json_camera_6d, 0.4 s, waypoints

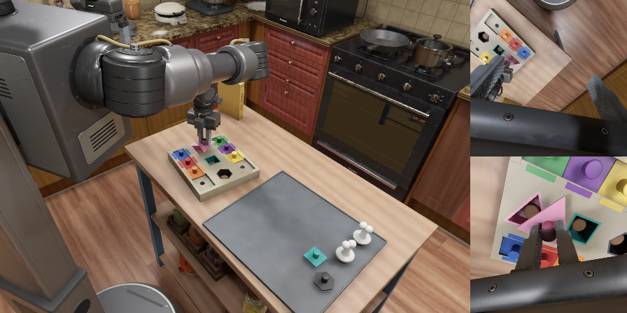R -113 -60 1233, -2 78 63, 92 26 -28, 19. L -335 -290 875, -2 77 64, -92 -26 28, 110. Base. Camera 832, 2 -77 -64
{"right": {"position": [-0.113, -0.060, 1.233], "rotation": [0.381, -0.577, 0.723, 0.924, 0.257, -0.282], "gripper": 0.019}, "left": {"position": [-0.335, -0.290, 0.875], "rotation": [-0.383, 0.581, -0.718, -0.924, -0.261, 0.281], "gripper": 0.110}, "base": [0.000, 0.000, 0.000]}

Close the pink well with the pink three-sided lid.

{"right": {"position": [-0.136, -0.060, 1.254], "rotation": [0.321, -0.597, 0.735, 0.947, 0.223, -0.232], "gripper": 0.000}, "left": {"position": [-0.334, -0.290, 0.874], "rotation": [-0.383, 0.581, -0.719, -0.924, -0.261, 0.281], "gripper": 0.110}, "base": [0.000, 0.000, 0.000]}
